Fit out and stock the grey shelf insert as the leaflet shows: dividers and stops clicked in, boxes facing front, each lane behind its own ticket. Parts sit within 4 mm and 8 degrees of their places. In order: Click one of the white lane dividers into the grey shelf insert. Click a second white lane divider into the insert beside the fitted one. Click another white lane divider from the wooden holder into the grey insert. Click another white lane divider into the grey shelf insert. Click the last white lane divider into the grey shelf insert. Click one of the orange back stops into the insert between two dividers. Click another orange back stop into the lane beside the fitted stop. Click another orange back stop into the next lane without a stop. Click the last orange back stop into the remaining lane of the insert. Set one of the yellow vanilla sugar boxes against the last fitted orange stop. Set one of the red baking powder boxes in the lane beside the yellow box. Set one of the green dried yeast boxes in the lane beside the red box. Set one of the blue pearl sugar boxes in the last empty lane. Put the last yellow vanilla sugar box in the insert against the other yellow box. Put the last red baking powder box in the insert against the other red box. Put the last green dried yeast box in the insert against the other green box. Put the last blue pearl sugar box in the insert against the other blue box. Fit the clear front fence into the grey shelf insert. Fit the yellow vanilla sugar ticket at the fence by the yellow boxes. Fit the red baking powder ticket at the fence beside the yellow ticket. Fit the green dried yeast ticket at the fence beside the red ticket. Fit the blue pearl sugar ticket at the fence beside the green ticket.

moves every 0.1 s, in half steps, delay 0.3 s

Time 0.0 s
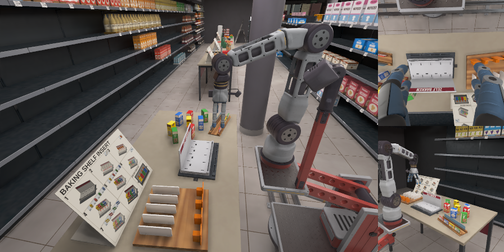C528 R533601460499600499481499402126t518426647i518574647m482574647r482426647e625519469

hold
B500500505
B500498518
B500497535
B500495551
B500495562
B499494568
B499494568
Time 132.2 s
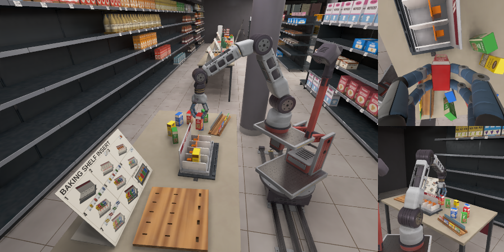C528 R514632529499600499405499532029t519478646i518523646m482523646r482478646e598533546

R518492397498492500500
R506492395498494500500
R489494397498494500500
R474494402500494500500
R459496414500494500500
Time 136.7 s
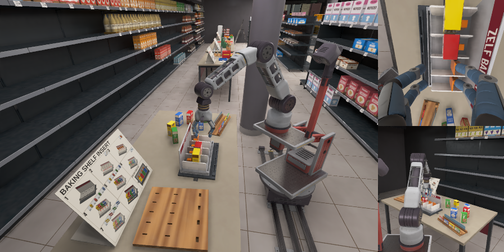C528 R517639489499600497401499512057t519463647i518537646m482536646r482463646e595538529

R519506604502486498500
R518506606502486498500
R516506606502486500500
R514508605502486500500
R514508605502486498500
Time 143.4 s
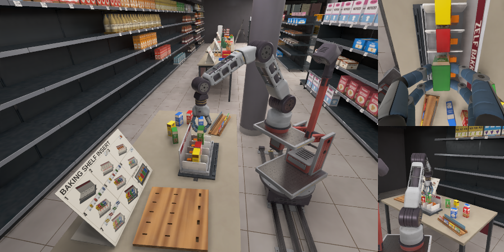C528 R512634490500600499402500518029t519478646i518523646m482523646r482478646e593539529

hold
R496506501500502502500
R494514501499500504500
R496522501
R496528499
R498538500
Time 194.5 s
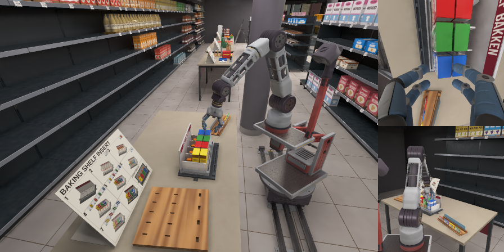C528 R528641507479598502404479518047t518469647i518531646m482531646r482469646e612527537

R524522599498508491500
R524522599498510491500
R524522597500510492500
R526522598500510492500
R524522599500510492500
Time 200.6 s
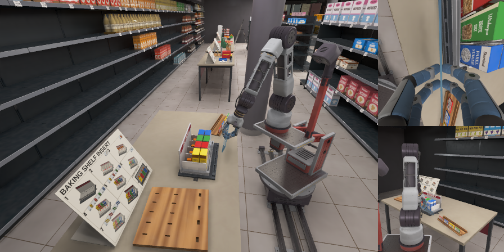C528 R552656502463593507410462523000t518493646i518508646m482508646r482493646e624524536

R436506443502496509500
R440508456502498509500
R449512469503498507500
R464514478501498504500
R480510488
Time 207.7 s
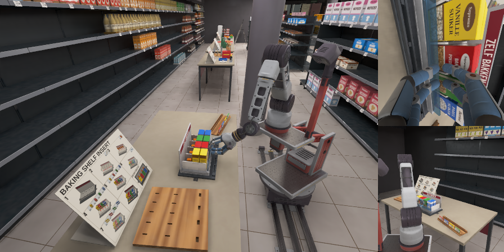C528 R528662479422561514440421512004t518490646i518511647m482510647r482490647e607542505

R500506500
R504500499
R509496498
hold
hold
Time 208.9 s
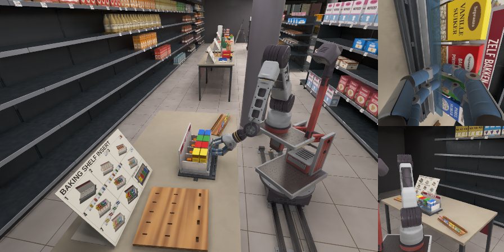C528 R528663478422561514440421512004t518490646i518511647m482510647r482490647e607542504

R496506501
R498510500
R498512500
R500508500
R504502499
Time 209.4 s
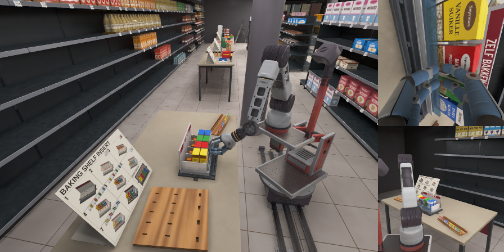C528 R527662479422561514440421512004t518490646i518510647m482510647r482490647e607542505

R509496498
hold
R502498500
hold
hold
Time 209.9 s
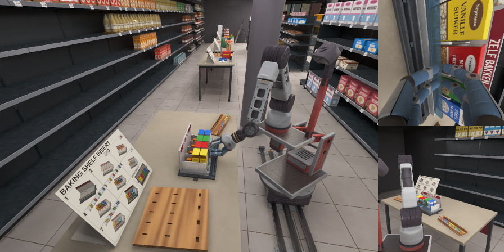C528 R528663479422561514440421512004t518490646i518510647m482511647r482490647e606543504

R521484498t500498500i500502500m500502500r500498500
R540470503t500494500i500505500m500505500r500494500
R551466531497502493500t500491500i500509500m500509500r500491500
R547476565495504487500t500490500i500510500m500510500r500490500
R539486592492504480500
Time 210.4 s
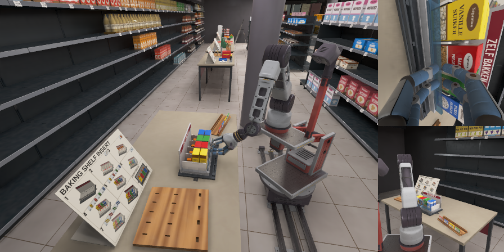C528 R531661478422561514441421512006t518489646i518511647m482511647r482489647e608542505

R531498603492504478500
R526502610491504476500
R526502610491506474500
R525500610491506474500
R526502608491506474500
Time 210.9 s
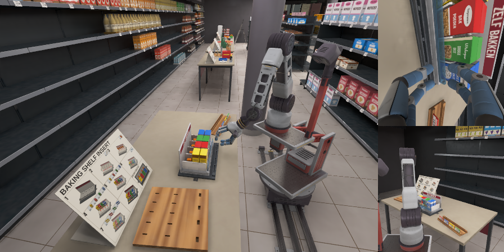C528 R542657499432572512430431518027t518478646i518522647m482522647r482478647e616530521

R525502604493506474500
R523502595493506474500
R519502582494506478500
R514502566496506483500
R514502558496504483500
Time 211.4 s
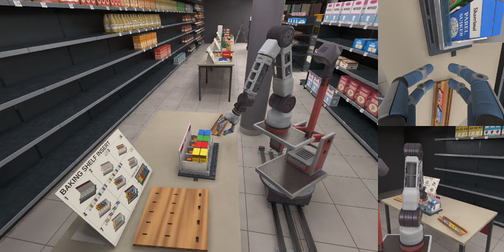C528 R549658527451587508417451526028t518478646i518522647m482522647r482478647e623523541

R512502558497504485500
R514502560497504485500
R516502561497504483500
R515500563496504483500
R515500571496504481500
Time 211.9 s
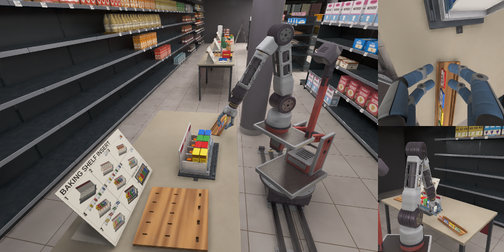C528 R552658543464593506412464532028t518478646i518522647m482522647r482478647e626521550

R520500588494504478500
R524502599495504476500
R524504599494504478500
R520504590498504481500
R518504579499504484500
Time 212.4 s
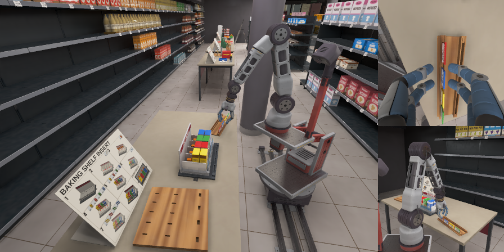C528 R558659565482598502409483537028t518478646i518522647m482522647r482478647e625521557

R515508565499504485500
R512514550500502490500
R507516532501500494500
R505510515
hold
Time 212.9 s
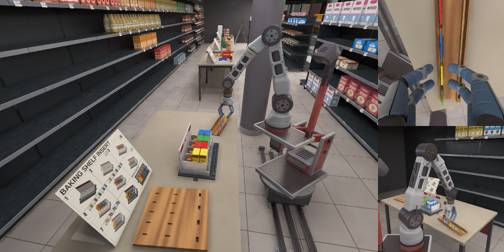C528 R563661586497600499409498541028t518478646i518522647m482522647r482478647e620523566

hold
hold
R500520500t500502500i500497500m500497500r500503500
R500538500500502500500t500504500i500495500m500495500r500505500
R500542500i500495500r500505500
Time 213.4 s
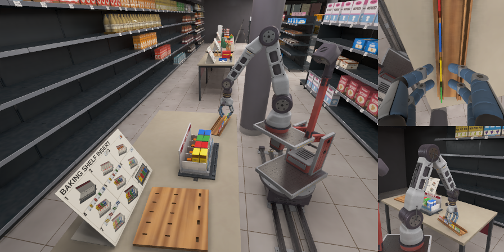C528 R564662589499600500409499541028t518478646i518522647m482522647r482478647e618524568

R502530500t500504500i500495500m500495500r500505500
R500516500t500504500i500495500m500495500r500505500
Rt500504500i500495500m500495500r500505500
Rt500504500i500495500m500495500r500505500
Rt500504501i500495500m500495500r500505500
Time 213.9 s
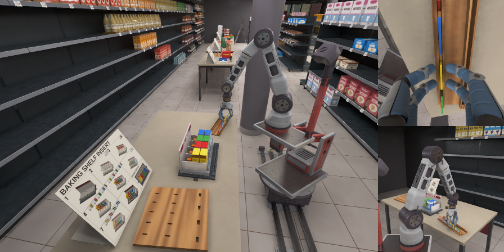C528 R564670589499600500409499542017t518483646i518516647m482517647r482484647e611527571

Rt500504501i500495500m500495500r500505500
Rt500505500i500494500m500495500r500505500
Rt500506500i500494500m500495500r500506500
R500496500t500506500i500498500m500499500r500501500
R500478500t500503498i500494497m500494497r500506497
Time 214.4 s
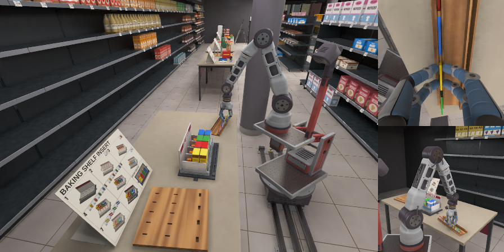C528 R564670589499600500409499542004t518489647i518509647m482510647r482491647e611527571

R500458498t500506496i500488494m500489494r500511494
R503434486t500508494i500484491m500485492r500515492
R507424469500498502500i500486493m500486494r500514494
R515442438502496502500t500509496r500513494
R517474412502496502500m500487494
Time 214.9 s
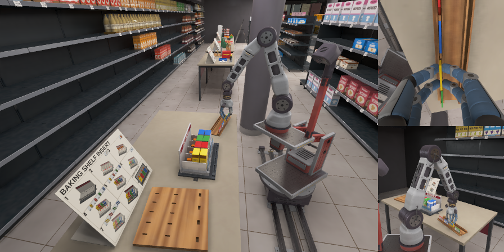C528 R564664588498600500409499542000t518491647i518507647m482508646r482492647e615526569

R508496395499496504500
R497502391499496504500
R487506389501494504500
R483508390501494506500
R478508391499494506500
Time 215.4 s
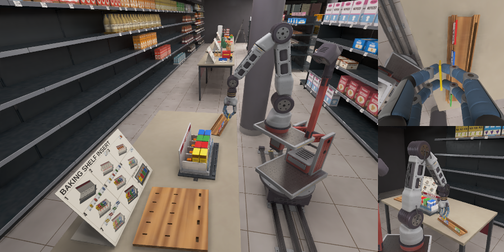C528 R567654568495600501408496538000t518491646i518506646m482507646r482492647e630520559

R476508391499494506500
R474508390499494506500
R474506390499494506500
R474508390501494506500
R474508390501494506500
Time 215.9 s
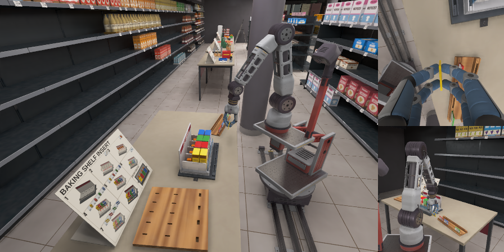C528 R562656539491600502406491533000t518491646i518506646m482507646r482492647e627521551

R473508390501494506500
R470508391499494506500
R470508391499494506500
R470506393501494506500
R470506393501494506500
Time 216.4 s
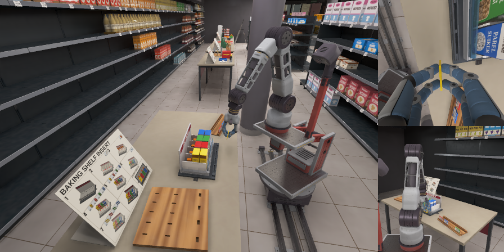C528 R555658510485599503405485528000t518491646i518506646m482507646r482492647e620524539

R468508393501496506500
R465508394501496506500
R463508396501494504500
R461506404501494504500
R459506414501496504500
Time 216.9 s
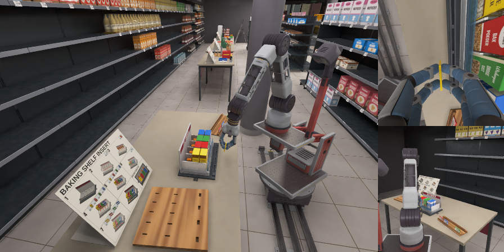C528 R547659481480598503405480523000t518491646i518506646m482507646r482492647e612531524

R455506431499496504500
R454508445499496504500
R462512459
R472518469
R483514484500500502500
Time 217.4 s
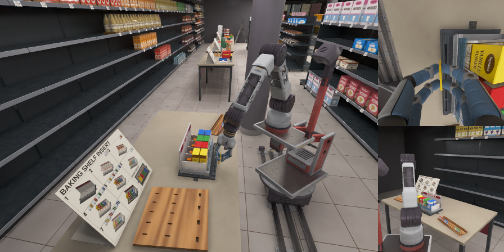C528 R536661459477597504405477519000t518491646i518506646m482507646r482492647e604541509

hold
hold
hold
R498508498502504498500
R497518497504506499500
R498520498
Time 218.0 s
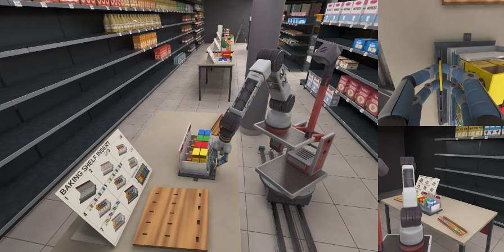C528 R531664453476597504405475519000t518491646i518506646m482507646r482492647e599547504

R500514500502502500500i500488495
R498514500
R498512500
R498510502500500502500
R498510502501500506500
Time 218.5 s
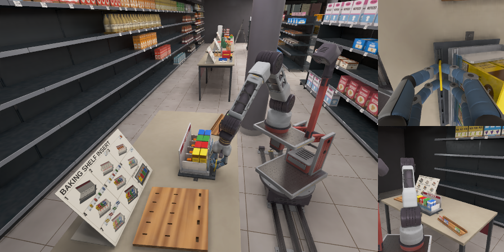C528 R530667453476597506405475521000t518491646i518506646m482507646r482492647e598549502

R498510502503500517500
R500508500505500524500
R500506500504500517500
hold
hold
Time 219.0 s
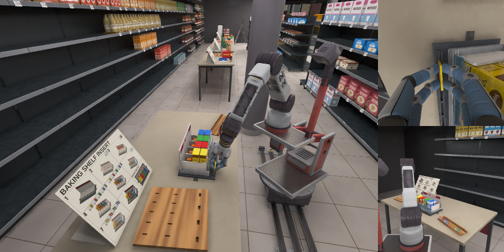C528 R530669453471595507407470521000t518492646i518507647m482508647r482493646e598550501

hold
R500500500500500500500
hold
Rt500507497i500486493m500485493
hold
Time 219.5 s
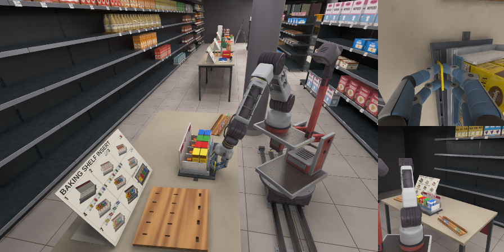C528 R530670453464593509409463520000t518492646i518507647m482508647r482493646e600549500

hold
R500500500
hold
hold
hold
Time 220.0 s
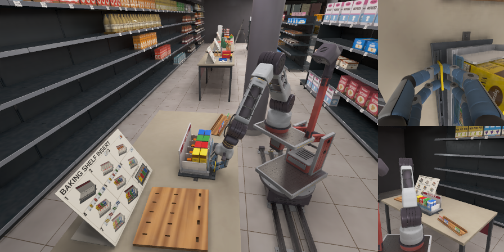C528 R530669453464593508409463520000t518492646i518507647m482508647r482493646e600549500

R498504500500500502500t500506498i500489495m500488494r500510496
R498506502501498506500t500502499i500496498m500495498r500504498
R500506502500498508500t500499500i500501500m500501500r500499500
R500506500500498508500
R500502500500496508500t500499500r500499500
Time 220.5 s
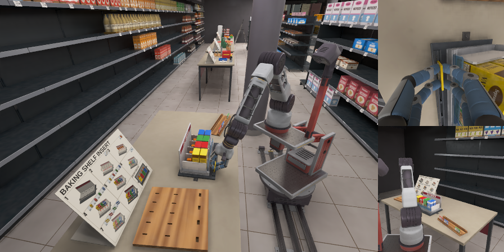C528 R530669453463592508410462520000t518492646i518507647m482508647r482493646e600549500

R500498500500496508500t500499500i500500499m500500499r500499500
R500490500501498506500t500497500i500502499m500502499r500497500
R498486500501498504500t500495500i500503500m500504500r500496500
R494488501t500496500i500503500
R494494501500500502500t500499500i500503500
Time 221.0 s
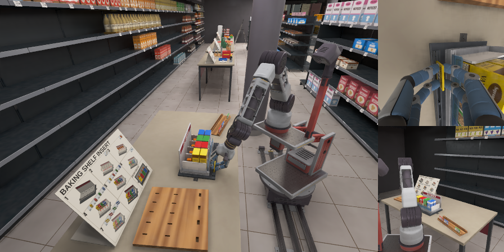C528 R530669453456589507412455518004t518490646i518510647m482510647r482490646e602548500

R494496501m500501500
Rr500499500
R500496500
R504492499t500499501
R506482499
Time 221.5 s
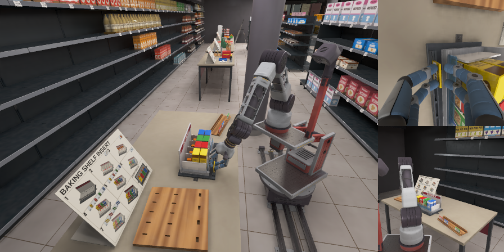C528 R528667453454589507413454517011t518487646i518514647m482514647r482487646e602547501

R506476499
hold
R500496500
hold
R500498500
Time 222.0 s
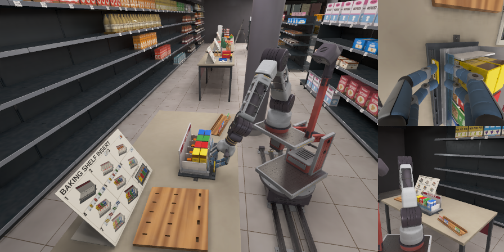C528 R529663453454589507413454517012t518486647i518514647m482514647r482486646e604545502

R502496500t500499500i500502500m500501500r500498500
R512482513500500498500t500495500i500505500m500505500r500495500
R523468527499502496500t500493500i500508500m500508500r500492500
R540472554497504493500
R553488577496506491500
R552498593496506489500
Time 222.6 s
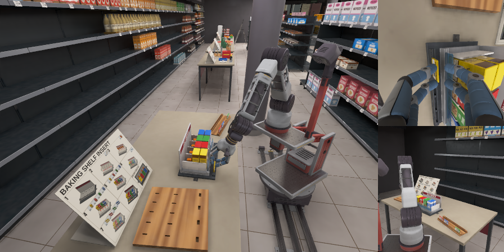C528 R530662454455589507413454517015t518484647i518516647m482515647r482485646e605544503

R542500601497506487500
R535500606495506485500
R530500607495508485500
R524500607496508483500
R522500607496508483500
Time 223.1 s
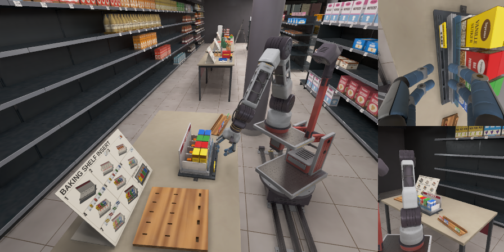C528 R542658474462592506410462522027t518479647i518522647m482522647r482478646e612533517

R522500609495508485500
R520500607497508485500
R518500608497508483500
R515500610497508483500
R511500609497508485500
